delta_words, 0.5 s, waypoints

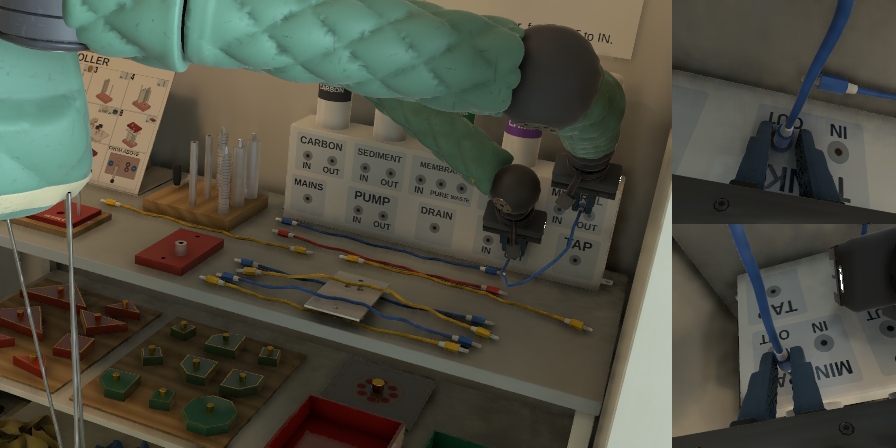R 504 511 1492, 24 76 60, -92 0 38, 13. L 412 633 1563, 24 77 60, -93 -1 38, 23. Base. Camera 1535, 3 37 93, 100 -9 0

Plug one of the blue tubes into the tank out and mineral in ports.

R left 13 down 1 away 2 ccw 1 close 13 L left 56 up 81 near 19 B500500500
